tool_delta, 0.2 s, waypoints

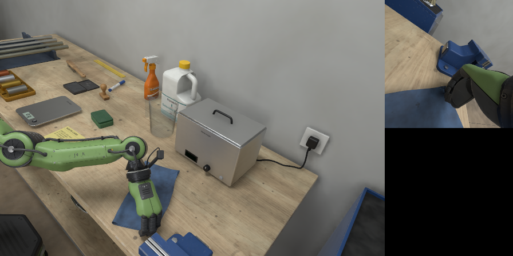R -50 649 451, -6 99 -10, 51 -5 -86, 0, tips 16 44 120, 20 58 123, 4 61 124, -13 60 122. Camera 663, 6 56 83, 99 -11 0

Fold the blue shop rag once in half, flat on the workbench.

R500499501500500500499t500499501i500498500m500499500r500498500
